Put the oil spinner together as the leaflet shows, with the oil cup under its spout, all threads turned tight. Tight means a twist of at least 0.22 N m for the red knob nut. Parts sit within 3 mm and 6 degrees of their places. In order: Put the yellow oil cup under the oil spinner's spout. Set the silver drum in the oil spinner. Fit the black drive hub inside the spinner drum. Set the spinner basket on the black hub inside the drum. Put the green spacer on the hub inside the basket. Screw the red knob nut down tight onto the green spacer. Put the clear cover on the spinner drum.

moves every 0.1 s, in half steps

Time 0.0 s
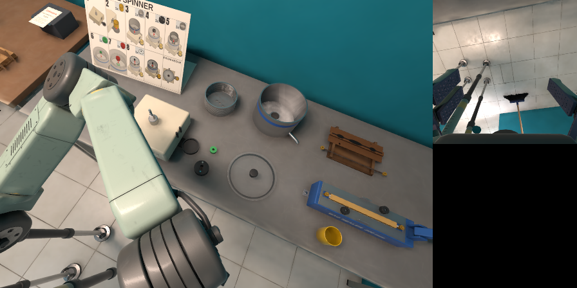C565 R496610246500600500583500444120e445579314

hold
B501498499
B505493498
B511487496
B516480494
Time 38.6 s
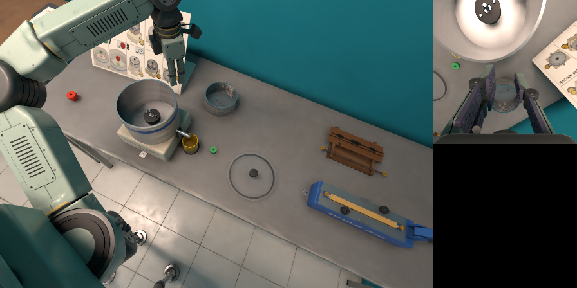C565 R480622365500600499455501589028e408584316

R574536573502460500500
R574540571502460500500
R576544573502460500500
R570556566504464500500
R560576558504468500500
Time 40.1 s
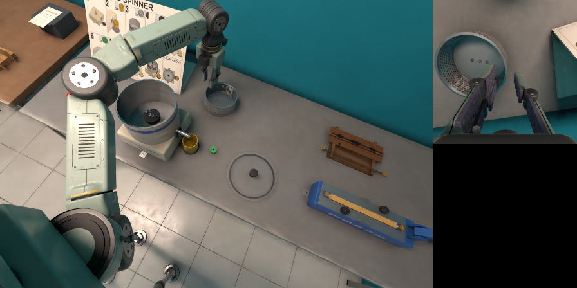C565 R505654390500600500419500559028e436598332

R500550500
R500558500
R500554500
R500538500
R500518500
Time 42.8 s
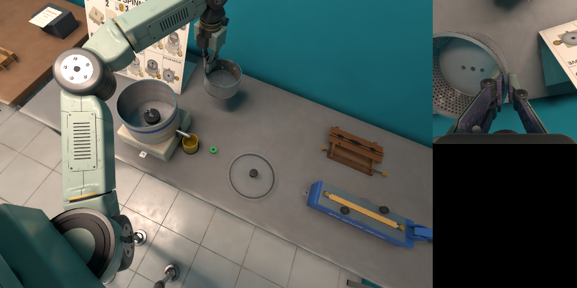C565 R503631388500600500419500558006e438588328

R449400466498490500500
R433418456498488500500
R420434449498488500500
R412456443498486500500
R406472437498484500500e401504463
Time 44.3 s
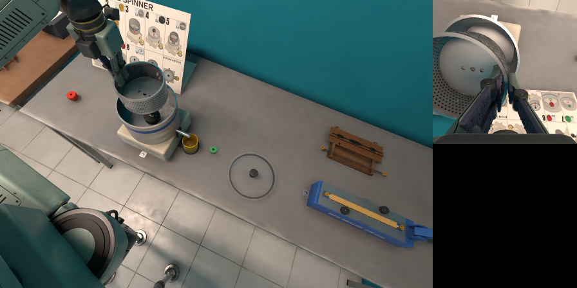C565 R443609349501600500404501527006e382585292

R498516498
hold
hold
hold
R500510500
R498524500
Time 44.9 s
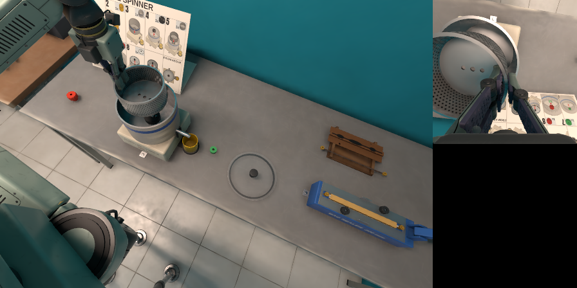C565 R442612348501600500404501527006e381586292

R498546500
R498560500
R500560500e486514490
R500546500e493492482
R500534500e495492484
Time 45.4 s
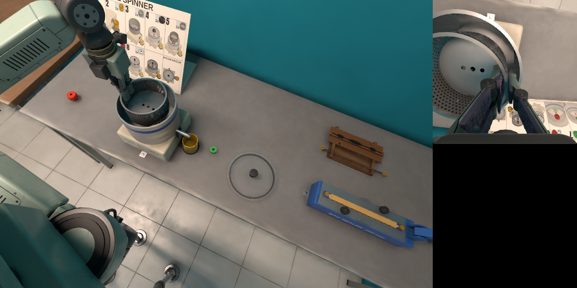C565 R442625348501600499404501527006e378590290

R500530500
R500530500
R500528500
R500526500
R500520500
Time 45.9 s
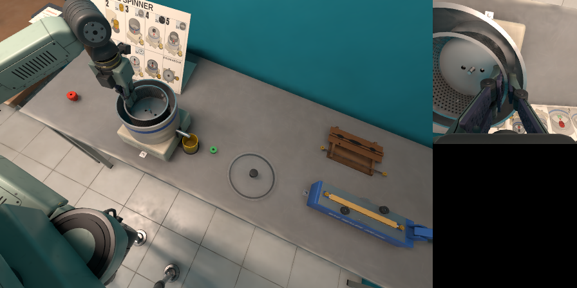C565 R442633348501600499404501527006e376592289

R500512498
hold
hold
hold
R500500500500500500510
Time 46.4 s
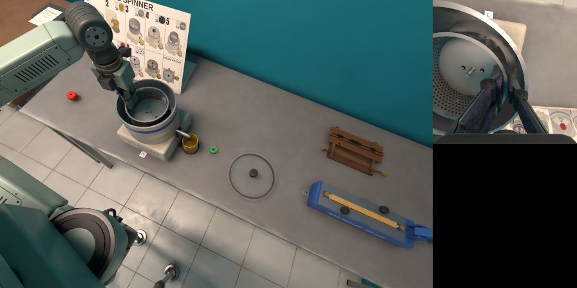C565 R442635348501600500404501527006e376593289

R500500500500500500508
hold
hold
hold
hold
R500494500
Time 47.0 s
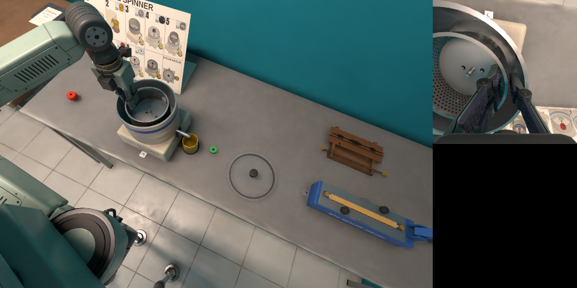C565 R442635348501600500404501527015e376593289

R500482500
R502460500
R504434500500498500500
R518426495500492500500
R538436487500482502500e525474521
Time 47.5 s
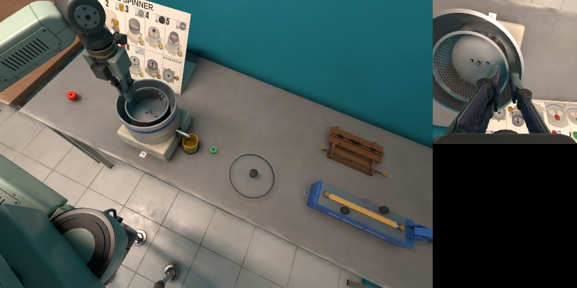C565 R444623348501600500403501525015e379587289

R561460480500474502532e529490537
R575488477500468500500e531500543
R583504473500462500500e533496541
R587510473500460500500e537496543
R587510473500462500500e542496545
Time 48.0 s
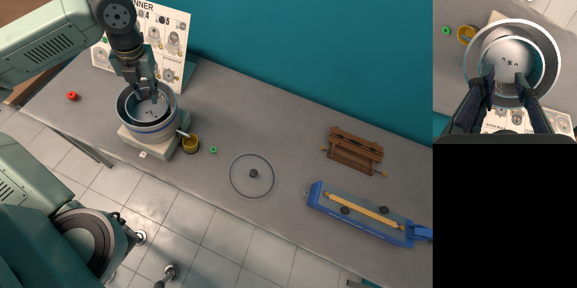C565 R462619342500600500400500496035e387585299

R589512473500460500500e546500550
R587512473500460500500e548502550
R587512471500460498500e553496544
R585516473500462498500e556504546
R585520473500462500500e561498542
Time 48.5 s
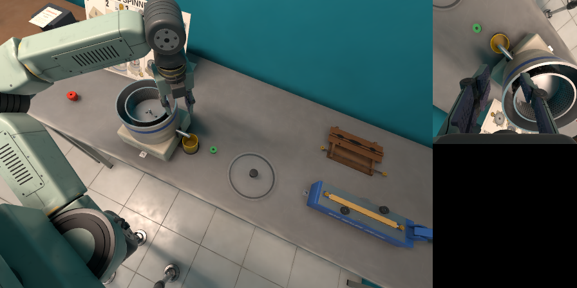C565 R485622334500600501408500461046e401584312

R585530473498462500500e561488534
R583542473500462498500e561500536
R579562475500464498500e559522544
R569582478500468498500e553530540
R553596484500476498500
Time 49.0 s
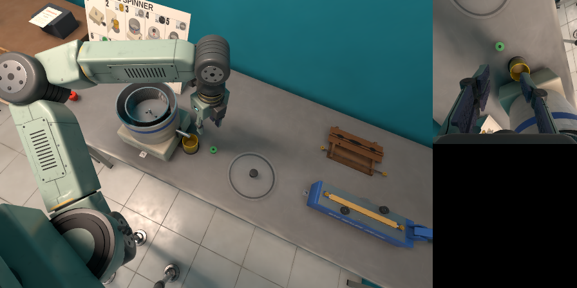C565 R506636328499600500425500434047e417586322

R534602489500484498500
R518600495500490498500
R508590498
R502566500
R500544500
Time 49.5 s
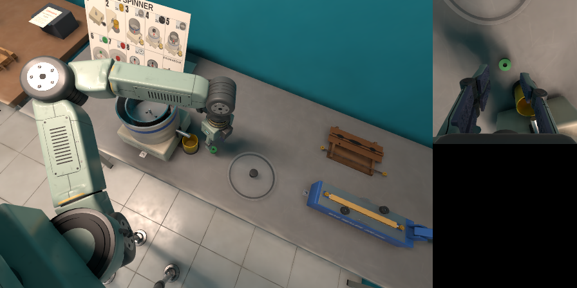C565 R511658326500600500430500428047e421594327

R498528500500500500500
hold
hold
R500498500
hold
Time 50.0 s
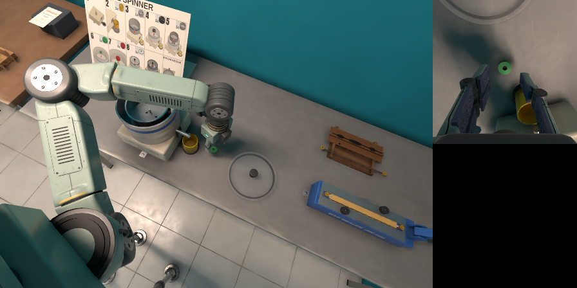C565 R511663326500600500430500428047e421595327

R500506500
R500516500
R500532500
R500548500e502530510
R500552500
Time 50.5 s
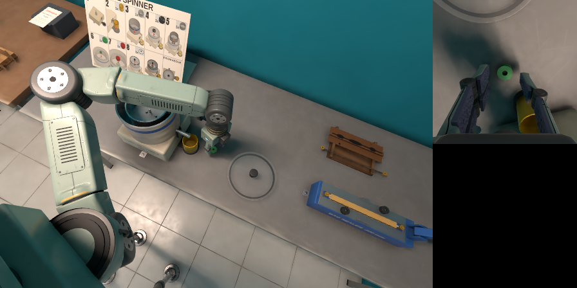C565 R511669326500600500431500428047e421598328

R500542500
R500524500
R500510498
hold
R500500500
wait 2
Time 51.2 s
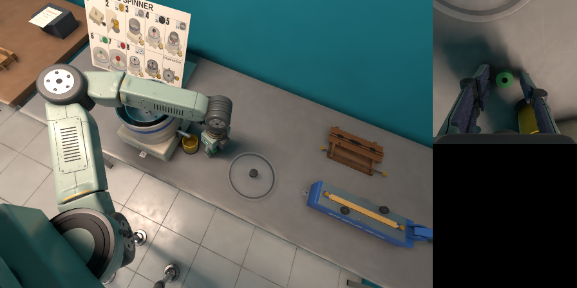C565 R511675326500600500430500428047e421602329

R500500500500500500470
hold
hold
hold
hold
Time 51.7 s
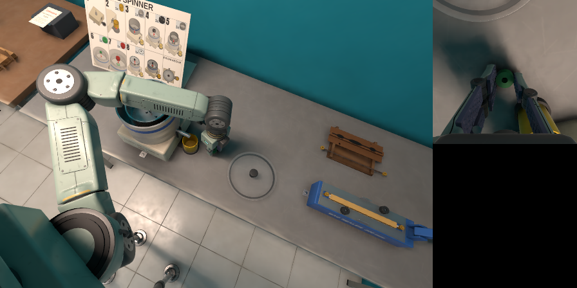C565 R511675326500600500430500428025e421602329

hold
hold
hold
hold
hold
R500488500
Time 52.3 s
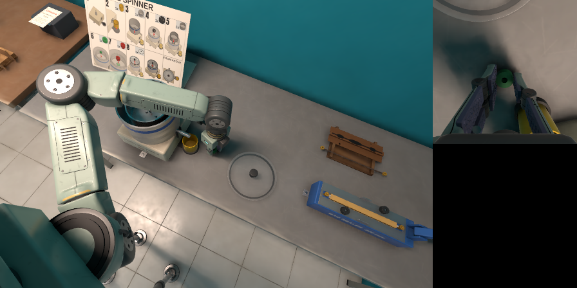C565 R511675326500600500430500428024e421602329

R500472500
R500448500
R500426500
R498406502
R496398502
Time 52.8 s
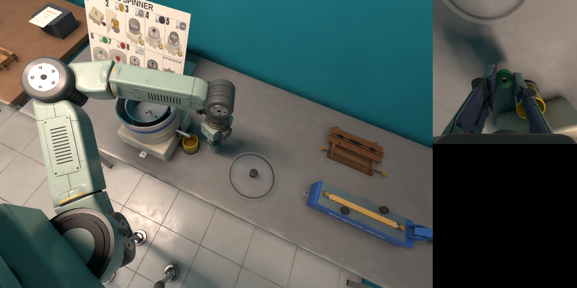C565 R511660326500600500430500428024e420594327

R488394504500498500500
R478394507500496500500e485464477
R462402513498492502500
R449410516498490502500
R435416522500488500500
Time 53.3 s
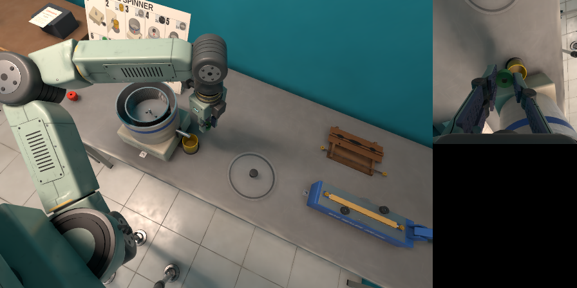C565 R502631329500600500435500424024e414584320

R425430525500486500500
R413440529500484502500e441496462
R409452529498484502500e443514470
R405458531500484502500e443516468
R403462533500482502500
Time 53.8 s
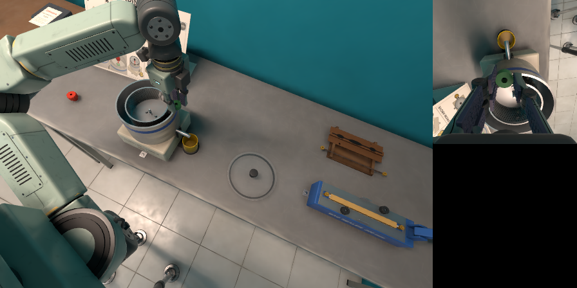C565 R481618336501600500445500417024e399584310

R405474533500482502500
R405488533500482502500
R417518527500484500500
R439546520500488500500e459524469
R464562513e469522477
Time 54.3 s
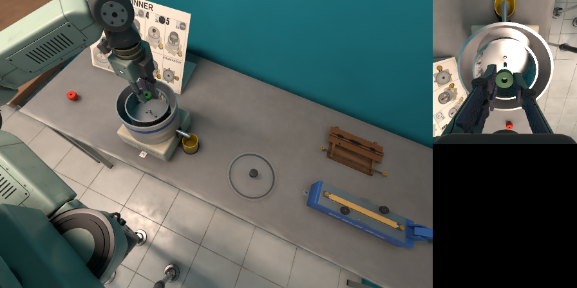C565 R458620343500600500458500409024e386588300

R480564505500496502500e478524487
R492550502
R498534500
R500518500
hold
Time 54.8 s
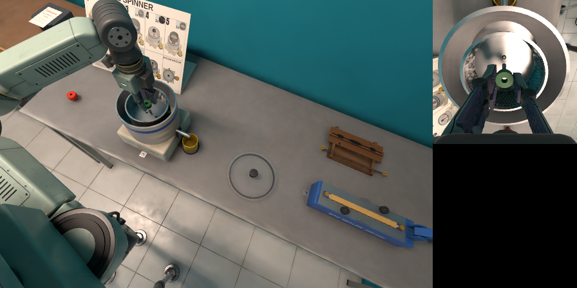C565 R457630344500600500459500409024e382593299

hold
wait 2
R502512500
R502524500
R500534500
R498534500
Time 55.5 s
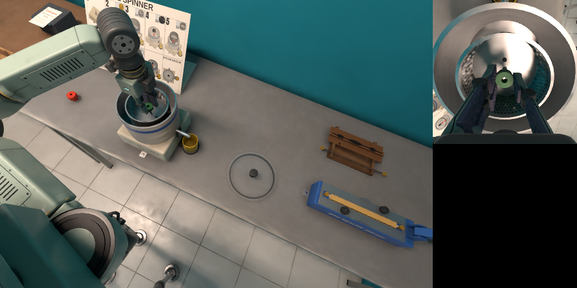C565 R457634344500600500459500409024e382595299

R500534500
R500532502
R500530500
R500524498
R500514500
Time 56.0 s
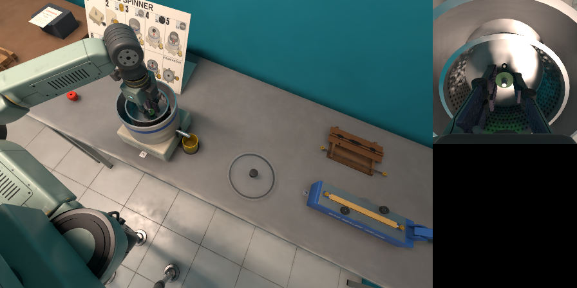C565 R457642344500600500459500409024e381598299

R500506500
hold
hold
R500500500500500500514
hold
hold
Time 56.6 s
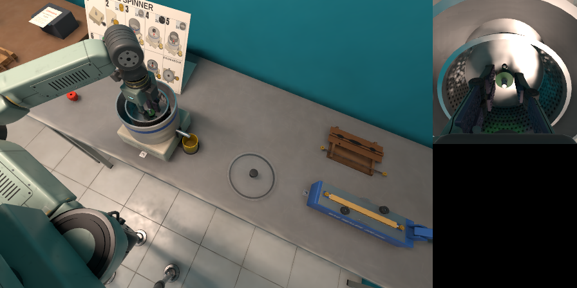C565 R457643344500600500459500409034e380599299

hold
hold
hold
R500494500
R500482500
R498460502
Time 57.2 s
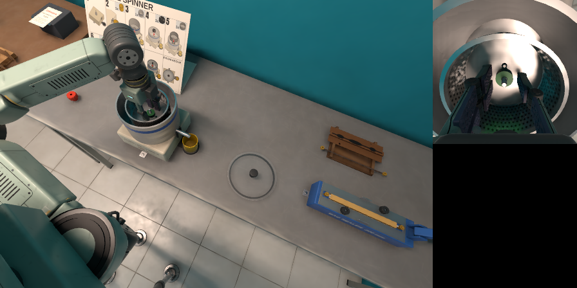C565 R457641344500600500459500409038e381598299

R496436502
R484418505
R470410513e504470490
R447424520500498500517e497464474
R425450529e487464458
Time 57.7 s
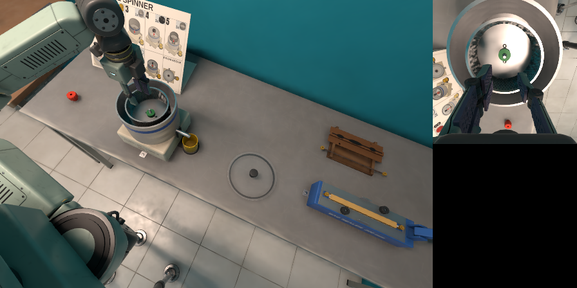C565 R452623346500600500459500409038e382589296

R409484535e479488459
R401512539500498500500
R403534539
R405544537500498502500e477508467
R407548537500498502500e481502469
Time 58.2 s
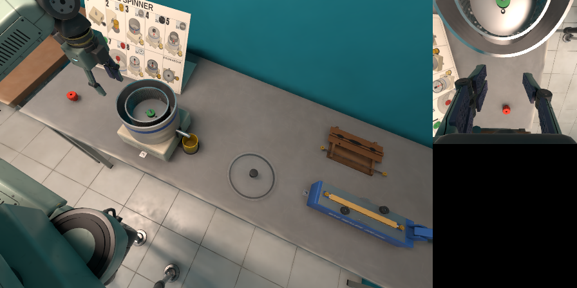C565 R429623355501600500460500408055e375591287

R407546537
R405550537502496500500
R409548537
R409548537
R407548537500498502500
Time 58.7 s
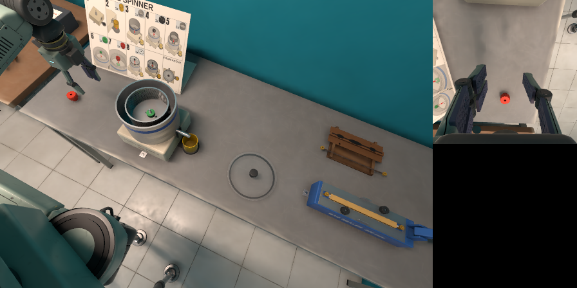C565 R402637366501600500463500407055e371597283

R405548537
R409548537502498502500
R409548537502498502500
R411546537
R421542533502498502500
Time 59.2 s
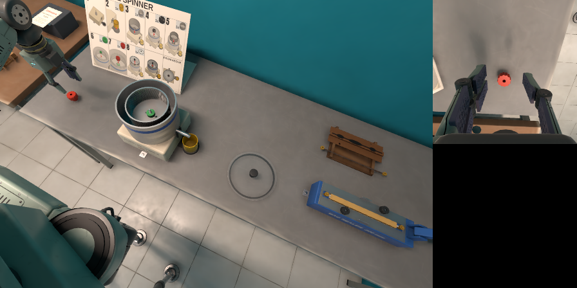C565 R378649375500600499464499407055e371604287

R437538526502498500500
R461532517
R484528509
R498522504
hold
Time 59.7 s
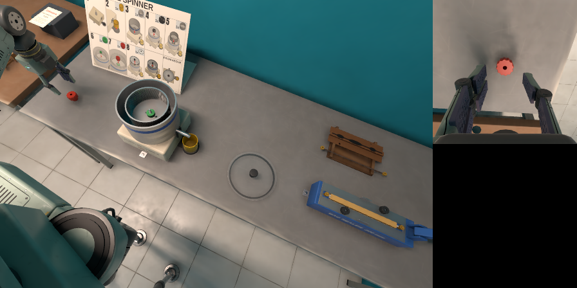C565 R369658379501600500465500406055e372608289

R500502500
hold
hold
R500508500
R500518500
R500534500
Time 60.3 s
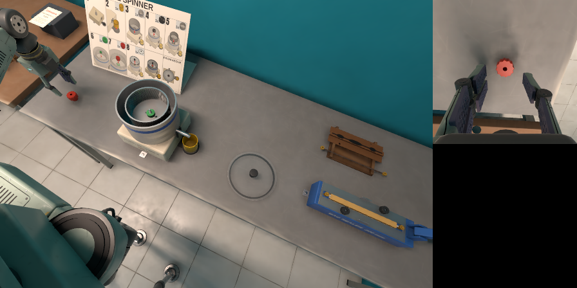C565 R369660379500600500465500406055e371609289

R500546500
R500554500
R500552500
R500542500
R500526500
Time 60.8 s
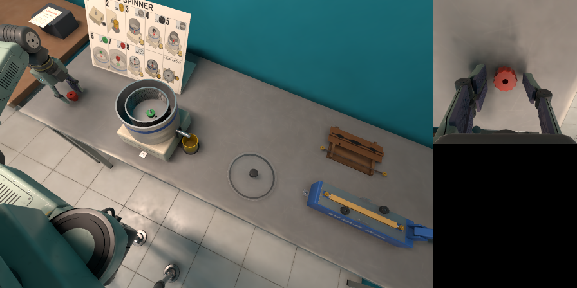C565 R369672379500600500465500406055e370615289

R498512500
hold
R500500500
hold
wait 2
R500500500500500500469
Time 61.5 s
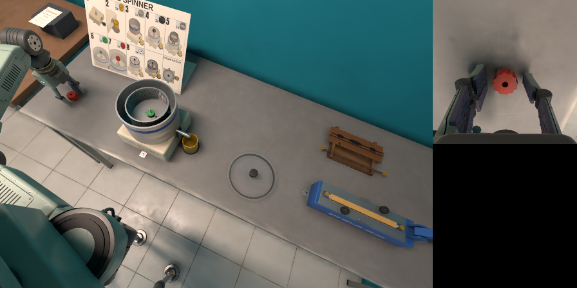C565 R369673379500600500465500406055e370616288

hold
hold
hold
hold
hold
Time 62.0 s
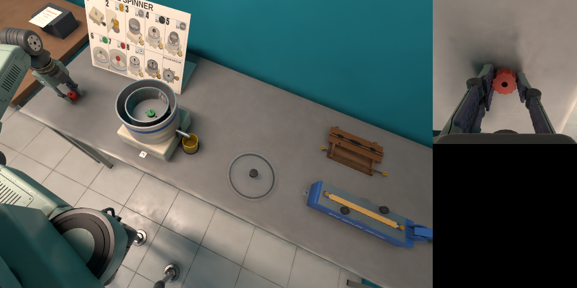C565 R369673379500600500465500406034e370616288

hold
hold
hold
hold
R500488500
R500472500
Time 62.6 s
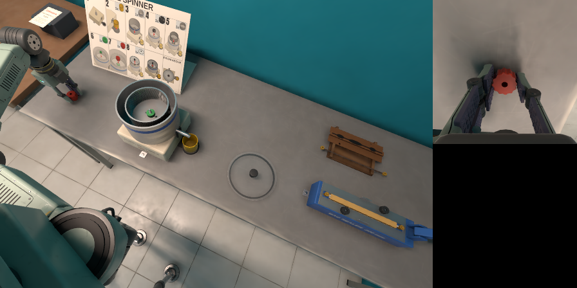C565 R369672379500600500465500406033e370616288

R504446498
R508422496500498500500
R518404493500496500500
R530398489498494500500e508456496
R549402482498494500500
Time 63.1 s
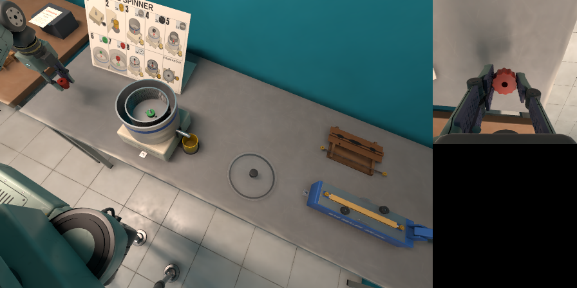C565 R374650377500600500468500405033e371606288

R561414476498492500500
R573422470500490500500
R581436469500488500500
R591448467498486498500
R597454463498486498500
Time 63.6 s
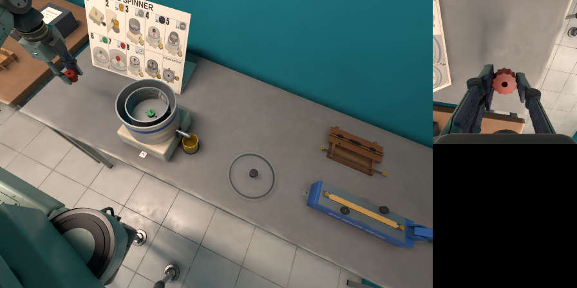C565 R392634370499600500477500403033e372595284

R595458463498486498500
R597458461500486498500
R595460463500486498500
R599460461498486500500e516472507
R599458461498486500500e517486521
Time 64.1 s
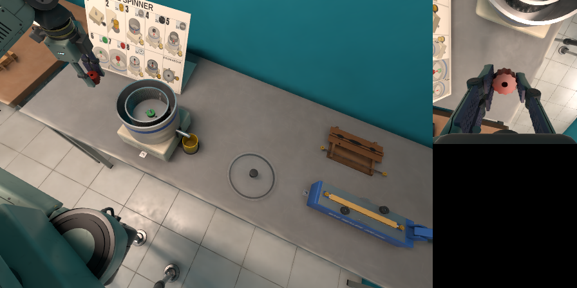C565 R417623360499600500489500401033e375587284

R597460463498486498500e517498529
R597460465500486498500e521500537
R597460463500486498500e527494539
R597468461498486500500e529492539
R597482463498486500500e530500545
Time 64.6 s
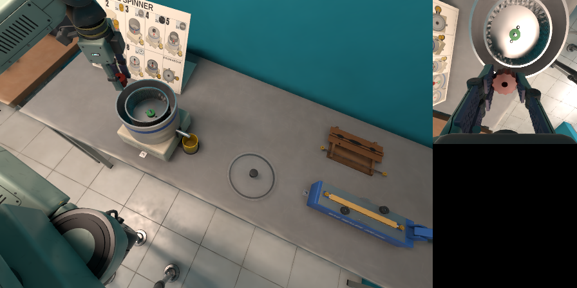C565 R445612349499600500503500400033e381585292

R583512469498488498500e523498531
R565542476500492498500e512496512
R539560485500494498500
R520564493
R506554498
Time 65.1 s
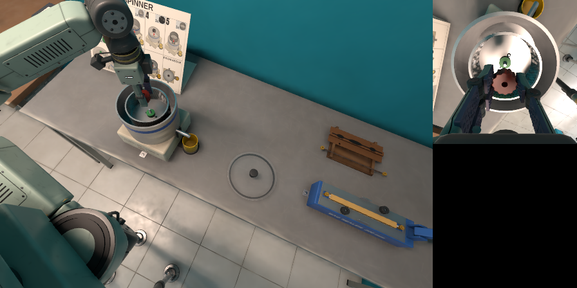C565 R457624344500600500509500400033e384586297

R500536500
R500518500
hold
hold
hold
R500510500
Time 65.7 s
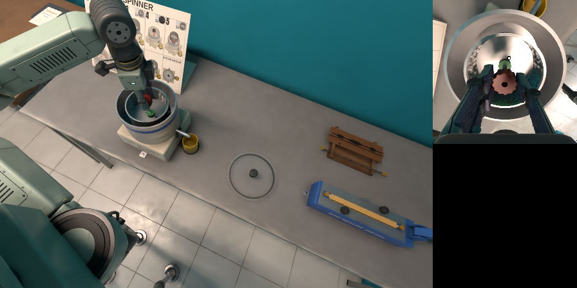C565 R457627344500600500509500400033e383589297

R500522500
R498528500
R498528500
R500526500
R500524500
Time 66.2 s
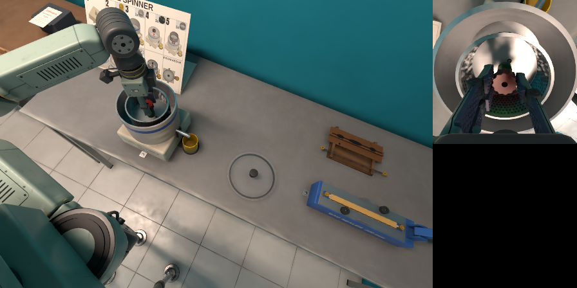C565 R457635344500600500509500400033e382591297

R500520500
R500516500
R500508500
hold
hold
